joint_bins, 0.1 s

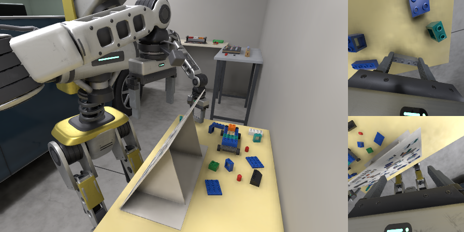R joints 100 22 -75 110 -74 104 -88, 340 -35 321, 0 0 -100, 0 -100 0, 110. L joints 83 116 -123 122 69 -55 -88, 164 468 27, 0 0 -100, -99 16 0, 62. Torso joints 408. Base. Camera 670 -374 532, -55 70 -45, 78 63 3

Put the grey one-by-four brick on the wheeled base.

128 128 128 128 128 128 128 255 130 133 140 135 134 115 133 117 129 128 128 128
